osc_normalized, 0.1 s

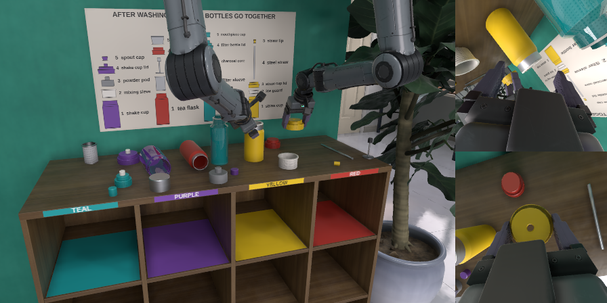R 444 -270 1029, 46 -3 -89, -6 -100 0, 74. L 371 -44 1064, 79 -45 -43, 59 36 72, 94. Base. Camera -744 362 1354, 91 -27 -32, -29 -96 0

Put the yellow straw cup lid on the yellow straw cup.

[-0.009, 0.132, 0.079, -0.001, 0.010, 0.086, -0.37, 0.000, -0.024, -0.078, -0.257, 0.058, 0.069, -1.00, 0.000, 0.000, 0.000]
